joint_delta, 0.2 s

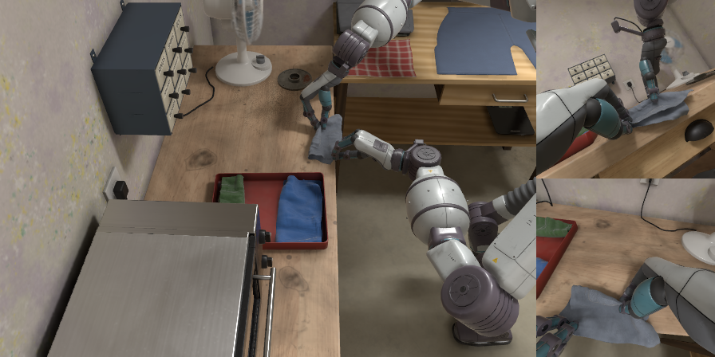R joints 94 58 -82 116 55 -61 85, 682 -164 854, -15 39 -91, 95 -21 -24, 0, tips 20 47 154, 27 65 155, 6 61 154. L joints 72 39 -92 124 -43 -70 98, 617 -51 839, 70 -27 -66, -65 13 -75, 0, tips 22 -49 154, 30 -67 156, 6 -60 154. Torso joints 436. Base. Camera 700 985 1855, 9 -67 -74, -100 -9 -4

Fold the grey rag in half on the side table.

R499502500504499499502500t503522492i502486495m500496498 L500500501503501498497500t502474490i499517493m501506497
